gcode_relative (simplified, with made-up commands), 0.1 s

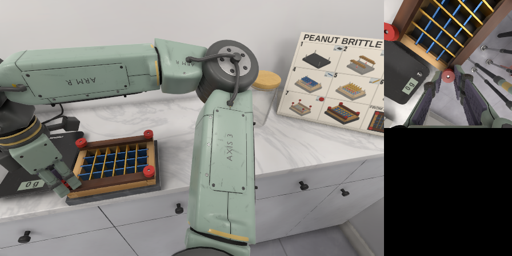R 411 332 83, 0 0 -100, -53 -85 0, 25. Base. Head 9 43. Camera 238 12 449, 73 11 -68, 15 -99 0

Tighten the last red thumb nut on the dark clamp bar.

G91 G1 X0.0 Y0.0 Z0.0 A0.0 B0.0 C-0.2 S0.0
